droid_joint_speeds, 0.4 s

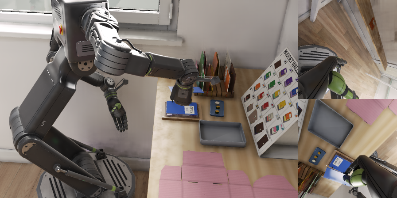R joints 68 106 -90 118 -60 52 -60, 327 -371 921, 50 80 -33, -25 -23 -94, 0, tips 15 41 124, 16 53 126, 6 45 63, -10 42 56, -22 41 51. L joints -19 9 -19 81 67 -59 33, 175 -23 607, -40 -91 -8, -52 16 84, 96, tips 15 12 123, 21 -106 124, 4 -106 125, -13 -107 122, -28 -104 102. Torso joints 409. Base. Camera -338 -1427 1616, 37 78 -51, 91 -41 3

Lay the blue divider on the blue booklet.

[-0.05, -0.01, -0.57, -0.13, 0.41, -0.56, -0.55, 1.00, 0.000, 0.000, 0.000, 0.000, 0.000, 0.000, 0.000, 0.000, 0.000, 0.000, 0.000, 0.000, 0.000, 0.000, 0.000, 0.00, 0.00, 0.00, 0.00, 0.00, 0.00, 0.00, 0.00, 0.000, 0.000, 0.000, 0.000, 0.000, 0.000, 0.000, 0.000, 0.000, 0.000, 0.000, 0.000, 0.000, 0.000, 0.000, 0.000, 0.000, 0.000, 0.000]
